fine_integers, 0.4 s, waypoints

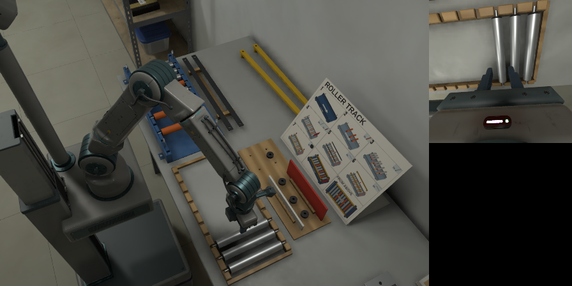R 387 -355 902, 0 0 -100, 2 -100 0, 35. Base. Camera 110 -785 1967, 25 56 -79, 91 -41 0
38720,-35546,90160,31403,256,36,3528,0,0,0

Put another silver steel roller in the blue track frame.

40143,-35493,82670,31399,229,31,3528,-1,2,-5
